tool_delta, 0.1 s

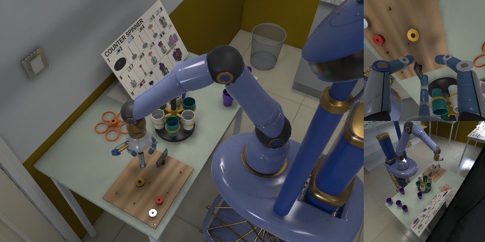R -165 1049 649, 0 100 0, -14 0 99, 49, tips 0 -33 146, 28 16 146, -28 16 146. Base. Camera 1156, -2 79 61, 100 2 0

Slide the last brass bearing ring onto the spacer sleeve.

R517466536500501492501t500500500i500500500m500500500 B500500500
